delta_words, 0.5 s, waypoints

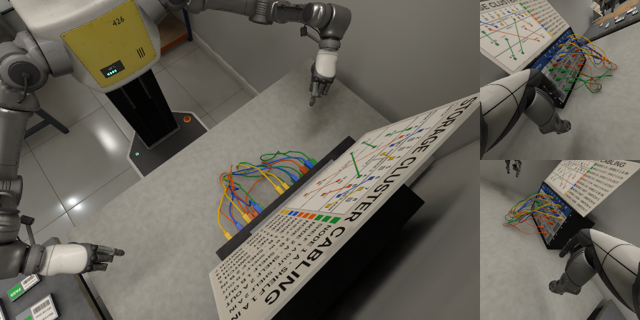R -366 723 23, 25 97 4, 97 -25 -4, 39, tips 12 13 134, 16 89 136, 7 47 80, -10 43 71. L 244 724 540, -8 97 -24, 11 25 96, 38, tips 12 -14 134, 16 -88 136, 6 -47 80, -11 -43 71. Base. Camera 941, -1 93 38, 100 1 0

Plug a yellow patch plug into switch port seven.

done
